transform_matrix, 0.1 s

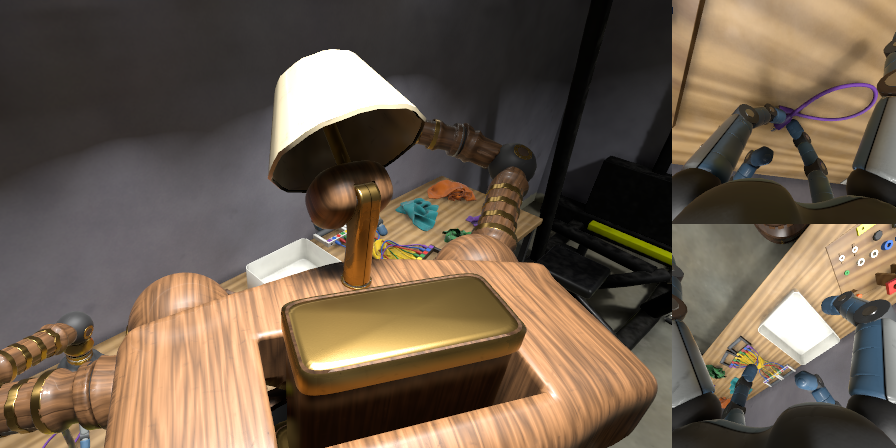R 570 -152 526, 0 0 -100, 88 47 0, 163, tips 0 -148 155, 79 1 179, 0 35 132, -80 0 179. L 507 570 38, -1 11 -99, -99 -10 0, 163, tips 0 149 155, 9 0 175, 0 -34 132, -18 0 180. Base. Camera -423 188 1170, 80 -26 -54, -28 -96 5
right matrix: -0.469 0.883 0.004 0.570 0.883 0.469 -0.001 -0.152 -0.003 0.003 -1.000 0.526; gripper: 0.163; thumb: 0.000 -0.148 0.155; index: 0.079 0.001 0.179; middle: 0.000 0.035 0.132; ring: -0.080 0.000 0.179
left matrix: 0.101 -0.995 -0.009 0.507 -0.989 -0.101 0.108 0.570 -0.108 -0.002 -0.994 0.038; gripper: 0.163; thumb: 0.000 0.149 0.155; index: 0.009 0.000 0.175; middle: 0.000 -0.034 0.132; ring: -0.018 0.000 0.180
base: 0.000 0.000 0.000

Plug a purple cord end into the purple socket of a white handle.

right index: 0.080 0.001 0.179
left matrix: 0.060 -0.998 -0.010 0.507 -0.989 -0.061 0.133 0.568 -0.134 0.002 -0.991 0.033; thumb: 0.000 0.148 0.155; index: 0.000 0.000 0.170; middle: 0.000 -0.034 0.133; ring: -0.005 0.000 0.173
